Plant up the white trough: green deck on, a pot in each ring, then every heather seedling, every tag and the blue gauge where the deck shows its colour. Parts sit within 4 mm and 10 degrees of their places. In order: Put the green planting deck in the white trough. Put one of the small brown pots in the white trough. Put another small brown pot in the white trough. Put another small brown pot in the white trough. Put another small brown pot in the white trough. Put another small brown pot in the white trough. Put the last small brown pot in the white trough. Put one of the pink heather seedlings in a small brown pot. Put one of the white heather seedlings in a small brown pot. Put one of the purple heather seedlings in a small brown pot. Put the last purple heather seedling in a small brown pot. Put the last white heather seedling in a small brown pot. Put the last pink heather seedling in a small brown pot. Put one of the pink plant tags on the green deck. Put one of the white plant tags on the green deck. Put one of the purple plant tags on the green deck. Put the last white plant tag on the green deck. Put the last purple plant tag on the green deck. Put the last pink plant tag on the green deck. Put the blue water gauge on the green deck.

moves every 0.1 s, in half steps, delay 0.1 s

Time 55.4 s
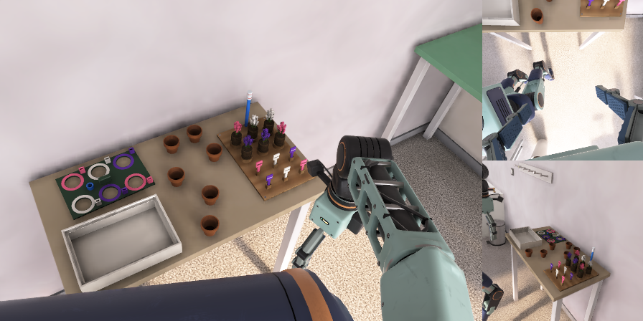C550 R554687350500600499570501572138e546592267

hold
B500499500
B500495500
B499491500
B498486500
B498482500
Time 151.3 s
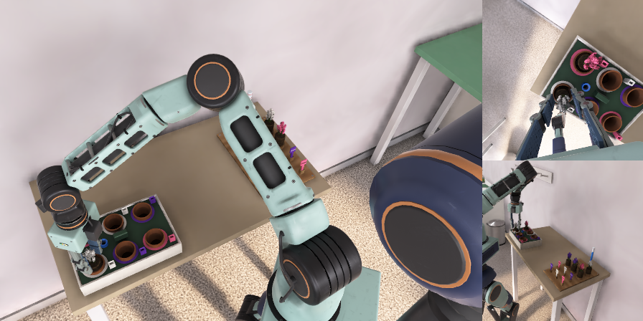C550 R428732362501600499521500598042e498620392

R504418507
R512406511500500500506
R526408528
R542420545499498499500
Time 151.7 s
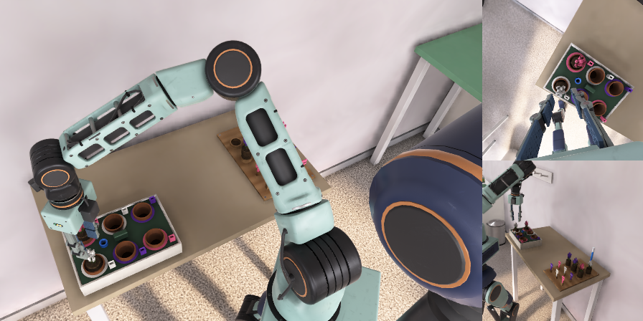C550 R431711365500600500521500598042e508609390

R557438562
R566454570
R569468573501498499500
R569478576501496499500
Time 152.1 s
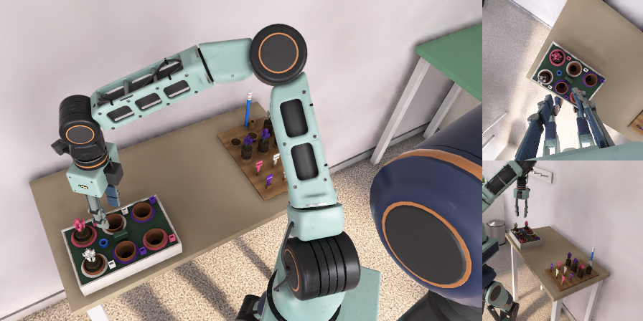C550 R444700380500600500520500598048e527602392

R572486576
R574490578
R575494581500498500500
R572500579500496500500
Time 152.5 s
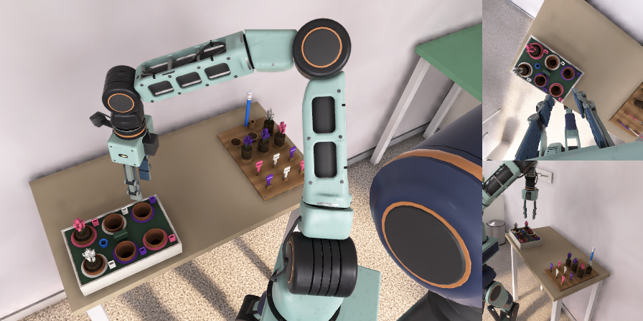C550 R458697394500600499518501598048e540601394

R572504579
R572506579500498497500
R573508580
R573510577501498499500
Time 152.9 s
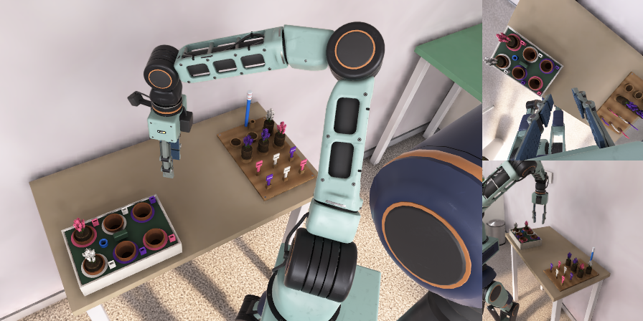C550 R474698412500600499516501599048e555603395

R573512577e554522507
R574516578501498499500
R572518579
R573520577501498499500
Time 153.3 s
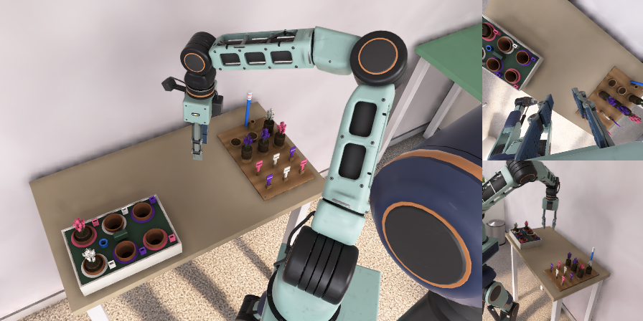C550 R491701429500600499514501599048e567607397

R570522574501496499500
R572526576
R569528576
R567530572501498501500
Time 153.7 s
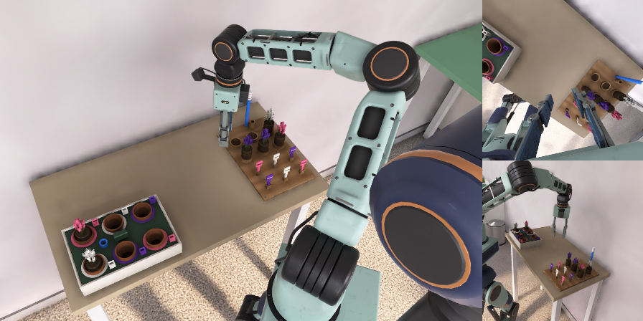C550 R508707447500600499513501599048e577615399

R558530563
R553530555501498499500
R538530541
R529530530
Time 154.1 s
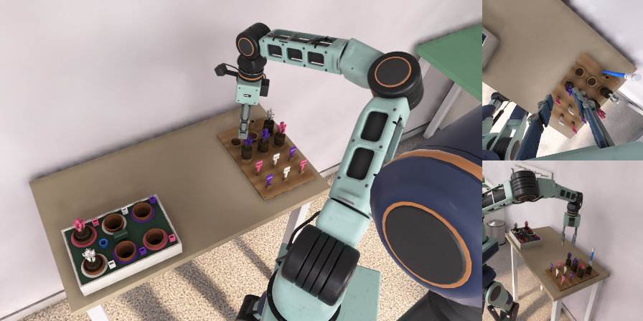C550 R519713458500600498511502599048e581621401

R516524518
R506518508
R500510503
hold
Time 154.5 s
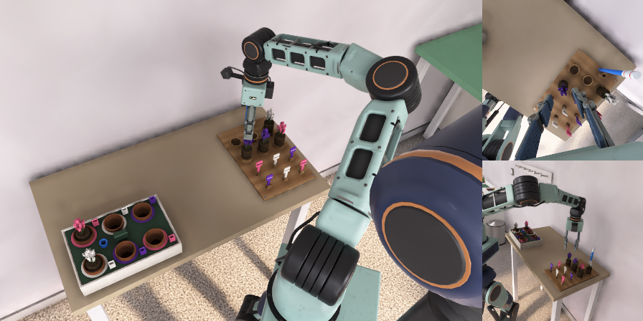C550 R522718462500600499511501599048e582625403

hold
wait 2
R500508500
R503518500
R503534500
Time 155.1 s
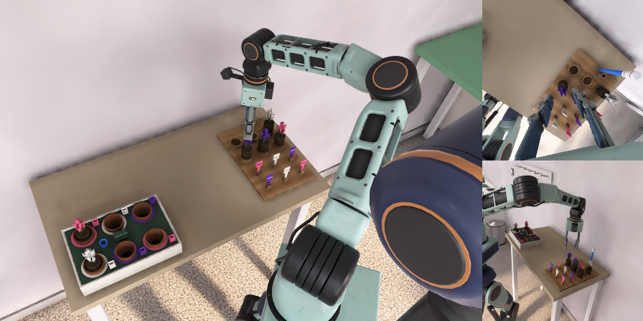C550 R522719462500600499511501599048e582625403

R503546500501498501500
R500556500
R500556500
R500548500
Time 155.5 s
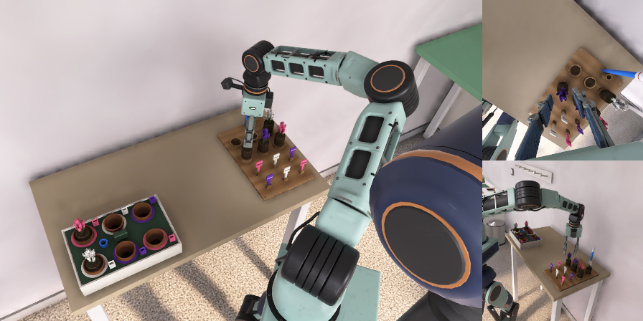C550 R522728462499600500510501599048e582629405

R500536500
R500526500
R500518500
R500512500
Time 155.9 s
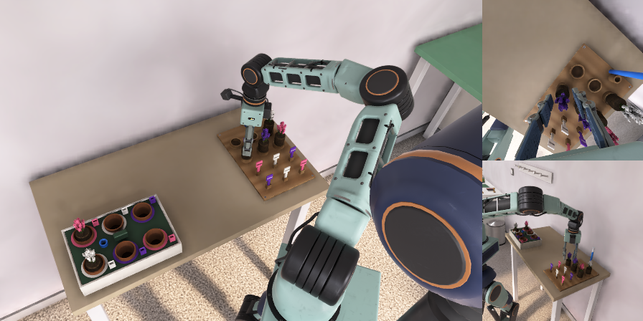C550 R522737462499600500510501599048e582634407

R500508500
hold
hold
R500500500500500500485
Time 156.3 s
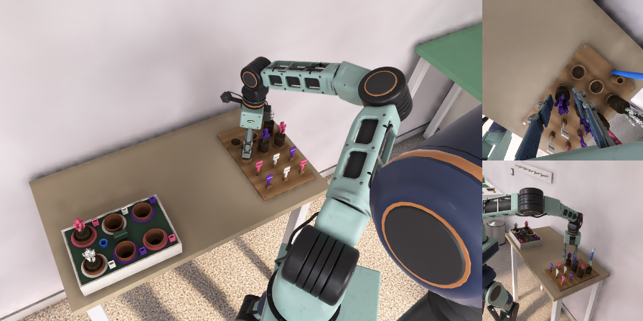C550 R522739462499600500510500599048e582635407

hold
hold
hold
hold
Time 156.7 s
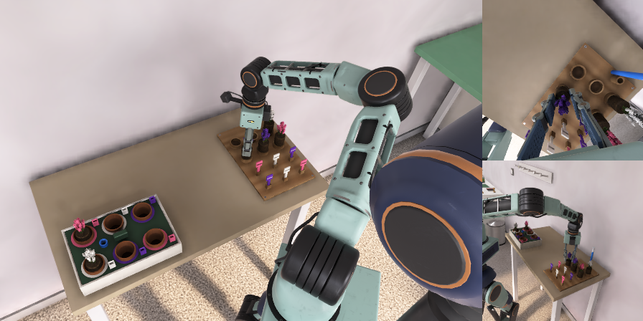C550 R522739462499600500510500599034e582635408

hold
R500490500
R500478500
R497462497
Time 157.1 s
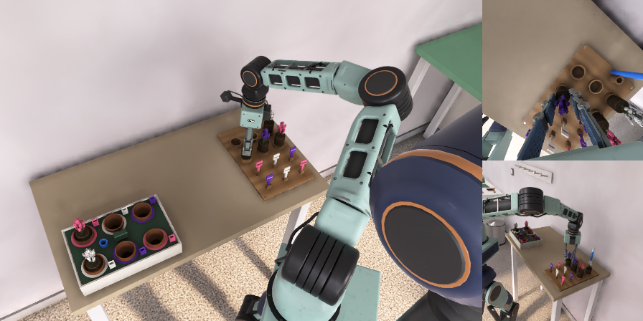C550 R522736462499600500510500599033e582633407

R493450490
R477444472
R459444453
R444452437
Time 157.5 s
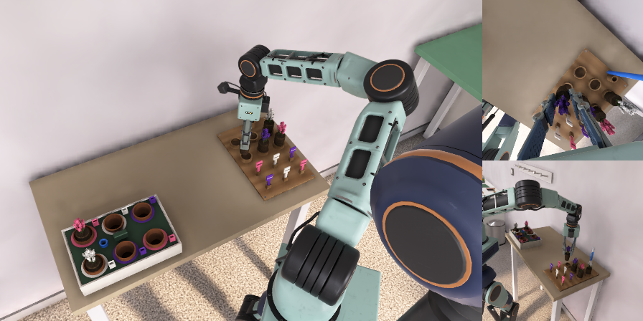C550 R519726458499600500510500599033e582628405

R434462424
R431472419e474468492
R428476419e469472495
R430482417e465474497
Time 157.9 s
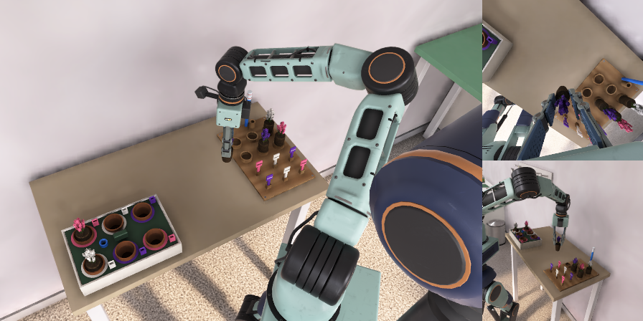C550 R504718441500600500510500599033e577619401

R431486419e460476498
R430488417e453478500
R428490416e448480500
R427492417e443484502
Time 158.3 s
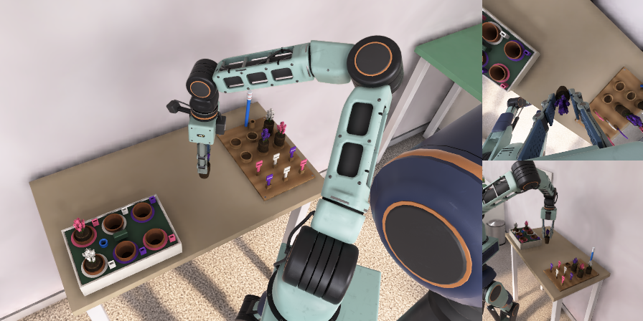C550 R487715421500600500510500599033e565612401

R428494416e441486502
R430498417e435490502
R428500416e431492501
R428502416497502500500e426496499
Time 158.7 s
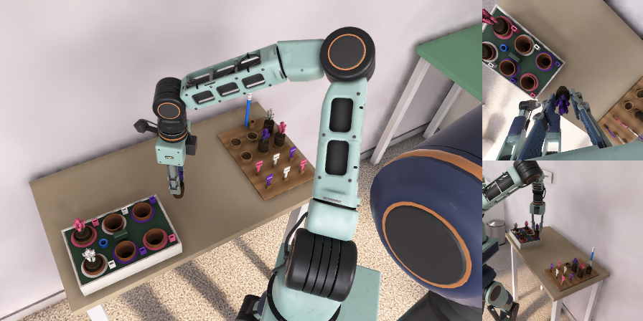C550 R473714405500600500510500599033e555609401

R428504416e422498498
R430506417e421502497
R433510420e423504494
R438514428e425508492
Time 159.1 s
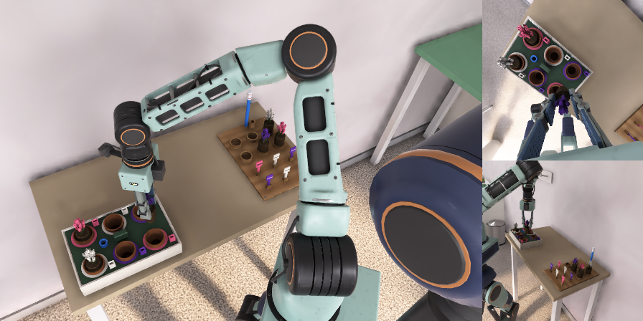C550 R458715386501600500511500599033e537608400

R446516438e433512492
R457520449
R469522463
R482520478
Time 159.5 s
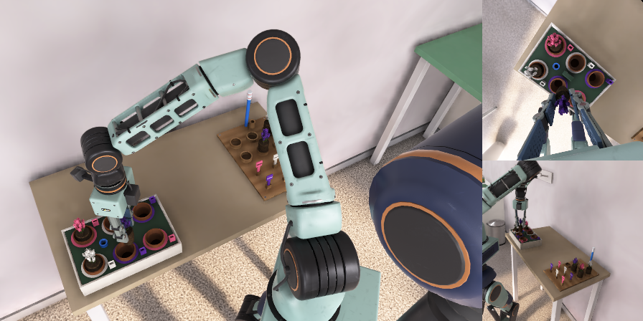C550 R447720374501600500511500599033e522611398

R493518490
R499510499
R500504500
hold
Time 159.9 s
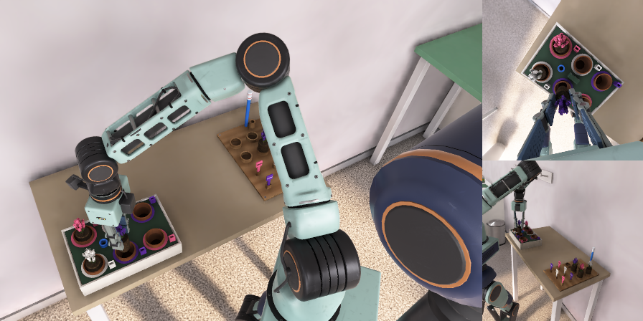C550 R445723372501600499511500599033e518613398

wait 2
R500508500
R501516499
R501522499503498500500
R500526500
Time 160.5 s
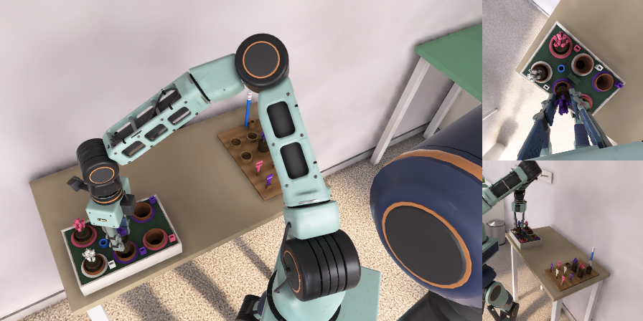C550 R445725372501600499511501599033e517613399

R499532501500500500500
R499534501
R500528500
R500522500
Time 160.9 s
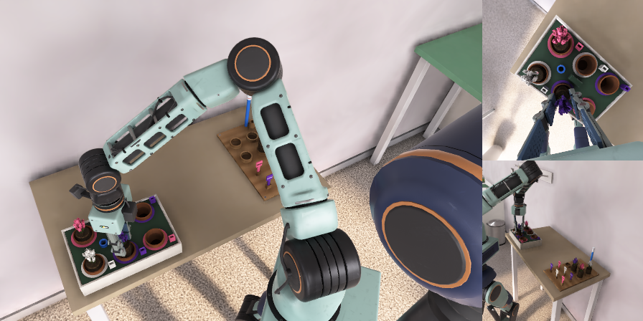C550 R445731372501600500510500599033e514616400

R500516500
R500510500500500500509
hold
hold
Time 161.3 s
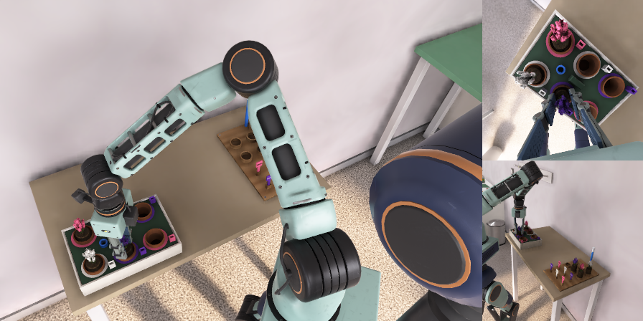C550 R445735372501600500510500599034e513618400

R500500500
hold
hold
R500490500
R500478500
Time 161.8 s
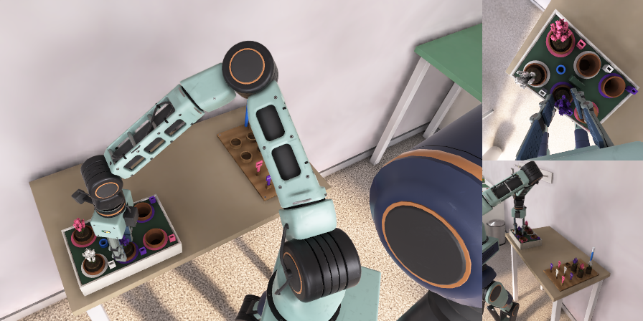C550 R445734372501600500510500599042e513618400

R500458500
R500440500
R504418504
R510408510500500500506
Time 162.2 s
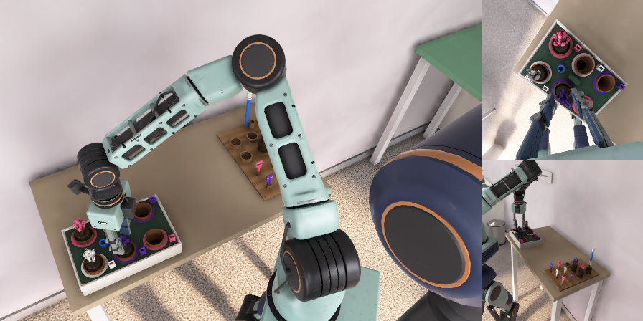C550 R445724372500600500510500599042e516614399

R525410526
R539422543
R553436558499498499500
R561452569e584490505
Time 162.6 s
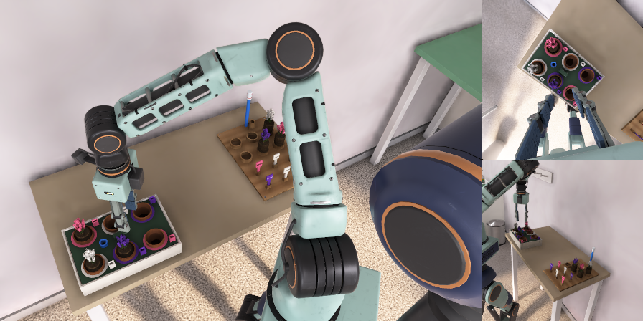C550 R453704380500600500510500600048e534604395

R567466574500498500500e585498506
R569476576500496500500
R570484577
R572490579
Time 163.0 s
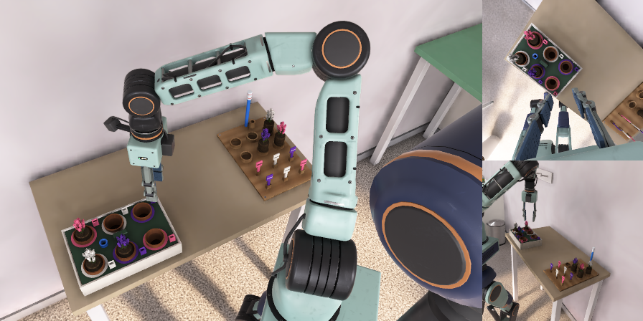C550 R468698397499600500508500600048e552604396

R572496579500498497500
R572500579
R572504579501498499500e561520502
R572506579501498499500
